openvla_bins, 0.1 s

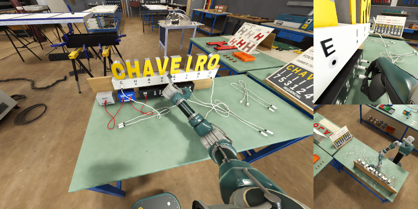R 186 -73 766, 6 17 98, 98 -20 -2, 1, tips 17 35 106, 18 56 108, 7 45 65, -10 42 57, -22 41 52. Base. Head -11 46. Camera 547, 0 -70 -72

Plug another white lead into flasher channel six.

127 127 129 128 128 128 0 128 128 128 128 128 128 128 128 128 128 128 128 128 128 128 128 128 128 128 128
